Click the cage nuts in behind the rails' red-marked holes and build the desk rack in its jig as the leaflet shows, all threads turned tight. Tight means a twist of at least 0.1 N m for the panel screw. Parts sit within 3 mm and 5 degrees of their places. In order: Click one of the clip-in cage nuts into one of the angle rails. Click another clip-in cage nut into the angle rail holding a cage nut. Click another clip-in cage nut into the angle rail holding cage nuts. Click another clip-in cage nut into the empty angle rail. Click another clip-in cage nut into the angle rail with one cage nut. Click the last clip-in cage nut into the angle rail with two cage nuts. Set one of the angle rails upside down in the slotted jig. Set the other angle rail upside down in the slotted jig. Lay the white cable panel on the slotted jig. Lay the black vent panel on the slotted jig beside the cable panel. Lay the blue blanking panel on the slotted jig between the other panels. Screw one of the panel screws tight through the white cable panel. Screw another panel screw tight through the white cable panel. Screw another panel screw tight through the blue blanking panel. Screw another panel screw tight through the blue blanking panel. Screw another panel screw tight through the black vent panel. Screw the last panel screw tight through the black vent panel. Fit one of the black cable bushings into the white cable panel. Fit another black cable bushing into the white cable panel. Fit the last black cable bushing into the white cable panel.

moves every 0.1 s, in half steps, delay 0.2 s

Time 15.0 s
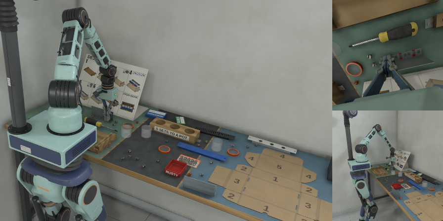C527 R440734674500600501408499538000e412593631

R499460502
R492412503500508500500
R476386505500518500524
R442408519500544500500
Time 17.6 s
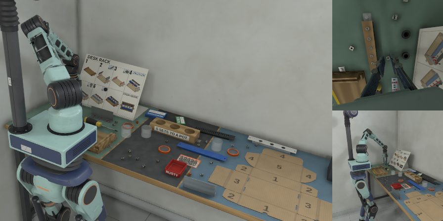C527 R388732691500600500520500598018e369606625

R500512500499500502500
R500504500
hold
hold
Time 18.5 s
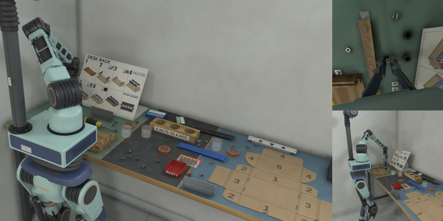C527 R388736691499600500520500598012e369609627

R500502500500500500494
hold
hold
R500466500
R501430498500498500500e496464472
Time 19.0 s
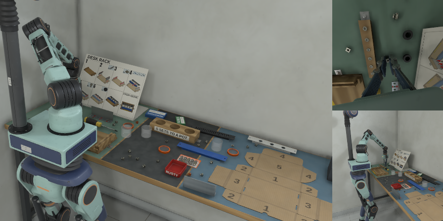C527 R388736691499600500520500598011e369609627

R510400496500490500500
R524398490498478499500
R538424486498464499500
R546460483498454499500
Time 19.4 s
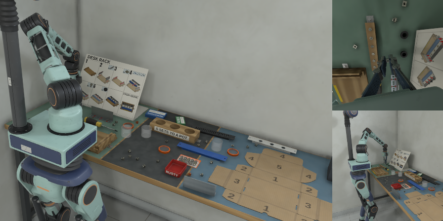C527 R389723691499600501517499599011e370601622

R541486485498460499500
R533496488498468499500
R538500488500462500500
R551500482500450500500
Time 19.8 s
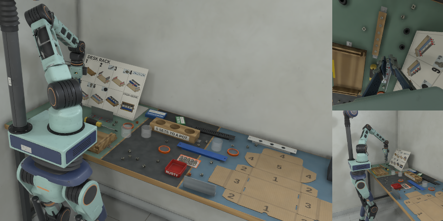C527 R397712687499600500488500599011e377592618

R567500474500436500500
R572500472500428500500
R561500478500440500500e543482501
R544500484498456499500
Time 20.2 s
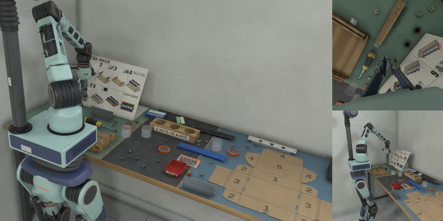C527 R410712683500600500447500585011e389585618

R533502488498466499500
R532506490500468500500
R540518487500462500500
R544534482500456500500
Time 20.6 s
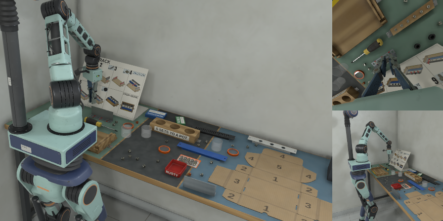C527 R419712680500600500424500565011e394584619

R534554486500466500500
R521568491500480500500
R508570497501490498500
R503560499
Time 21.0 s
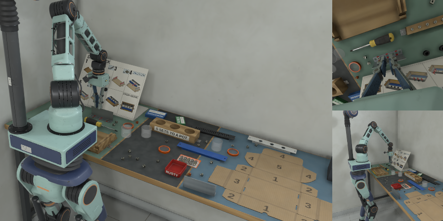C527 R427719677499600500409500542011e402585622

R500536500
R500512500
hold
hold
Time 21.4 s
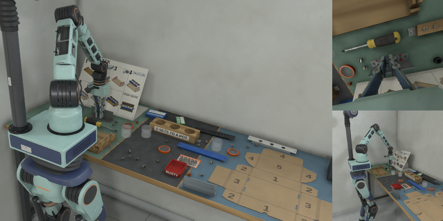C527 R429731676500600500407500538011e404591629

hold
hold
hold
R503512508
R505522515499502502500
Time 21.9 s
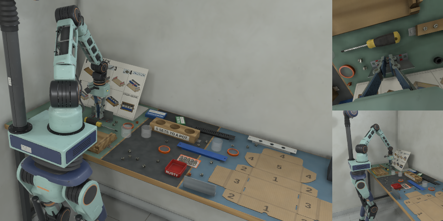C527 R429731676500600500407500538011e404591629

R504522512
R502514505
R499506502
hold
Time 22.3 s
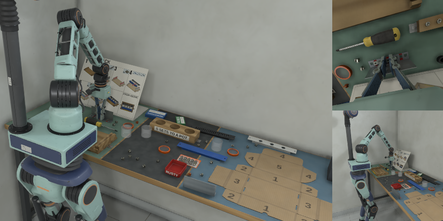C527 R429735678499600499408500538011e405595632

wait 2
R500502500
hold
R500502500500500500510
R499502502500500500506
hold
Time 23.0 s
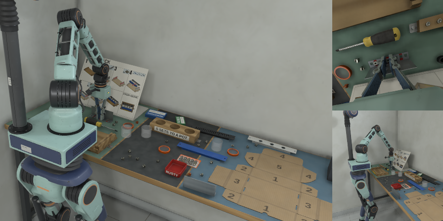C527 R429735678499600500408500538011e405595632

hold
R500500500
R500494500
R499486502
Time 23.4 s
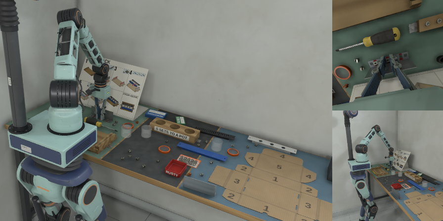C527 R429735678500600500408500539017e405595632

R499486502
hold
hold
R502500501498500499483
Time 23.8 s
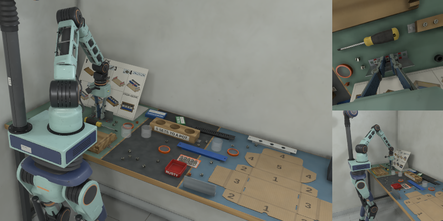C527 R429733678499600500408500538017e405593631

hold
R500500500
hold
hold
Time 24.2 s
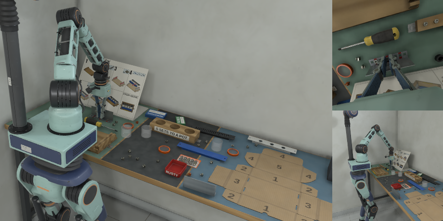C527 R429733679500600499408500538005e405594631

R500506500
R500510500
R500508500
hold
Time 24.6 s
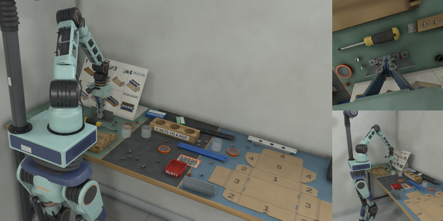C527 R429734678500600499408500538000e405594631

hold
R500512500
R500520500
R500528500
R500534500500500500500
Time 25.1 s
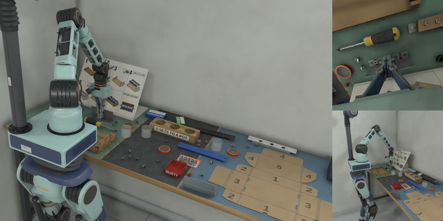C527 R429734678500600499408500538000e405594632

R500536500
hold
hold
R500500500e490500498
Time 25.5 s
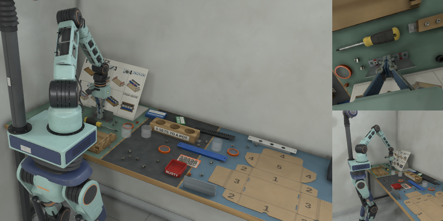C527 R429734678500600501408500538000e405595632

R499462502
R493414506500496500500
R482388508500490500524
R450408527500474500500
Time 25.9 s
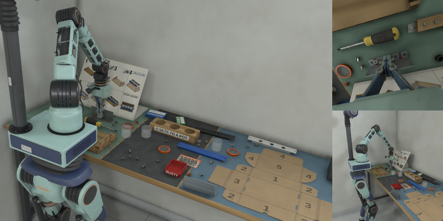C527 R429731679500600500408500538000e404593630

R419446549500456500500
R397476561501444498500
R391492563503442499500e462522512
R400502558504446502500e467528517
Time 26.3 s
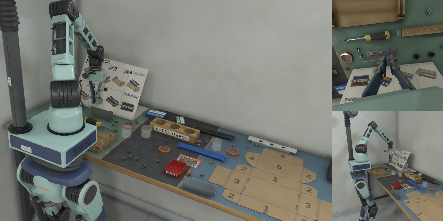C527 R419713684500600501402499520017e400585621

R411502552504452502500e475526518
R434500538502464501500
R449500529502474501500
R440500535504468502500
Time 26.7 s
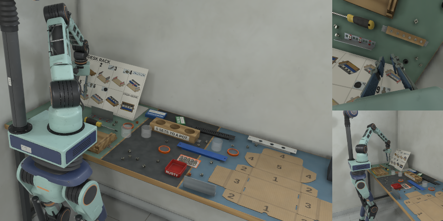C527 R397712697500600502402500480024e392590625

R420500547504456502500
R401500556503448503500
R395504560501444503500
R403516557504448502500
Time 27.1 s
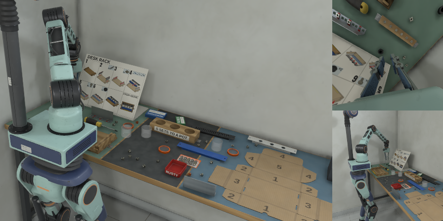C527 R383711705498600503411500455024e389595628

R411532552503452503500
R440552535503468503500
R470566520502482501500
R488566508
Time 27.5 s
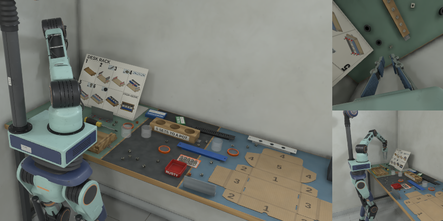C527 R362715717496600503435500424024e385610636

R497558503
R500536500
R500514500501500503500
R500502500
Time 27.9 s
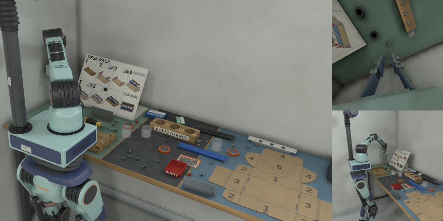C527 R358728719496600503441500419024e383621641

hold
hold
hold
hold
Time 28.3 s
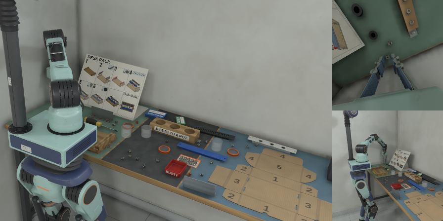C527 R358730719495600504441500419024e384622641

R503510499500500500493e493504497
R503520497502498501500
R502526496
R500520500
R502514501
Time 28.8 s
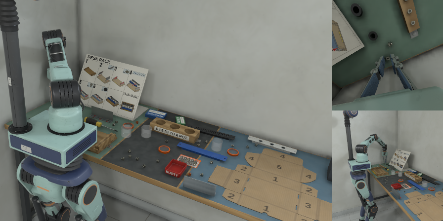C527 R358733719494600504442500419017e383622641

hold
hold
R500502500500500500483
hold
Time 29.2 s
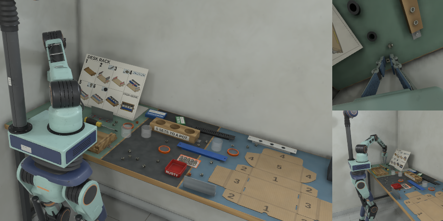C527 R358735719494600504442500419017e383624641

hold
hold
hold
hold
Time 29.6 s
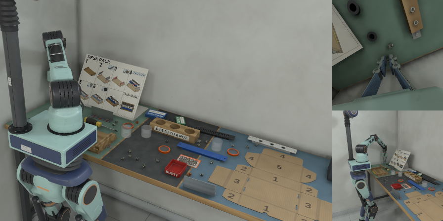C527 R358735719494600504442500419012e383624641

hold
hold
R500464500
R503424499501502498500
R515394489500510500500
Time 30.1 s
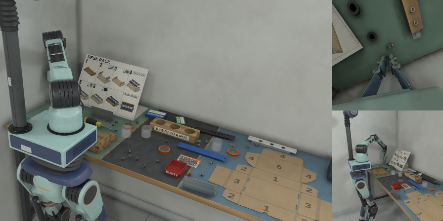C527 R359735719494600504442500419011e383624641

R531398478498520499500
R544426473498528499500
R551466467498532499500
R553492466498534499500
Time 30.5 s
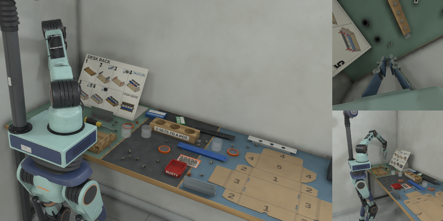C527 R364713715495600505432501427011e386605634

R556498465500536500500
R571498454500546500500
R586498445500556500500e510454465
R575500451498548499500
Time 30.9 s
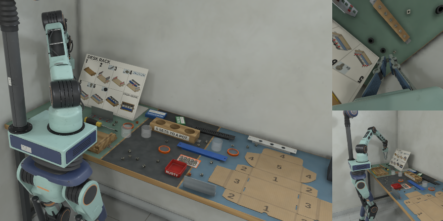C527 R375712708496600507416500445011e388598630

R554500464498536499500
R551502467498534499500
R563500459498540499500
R575500449500548500500
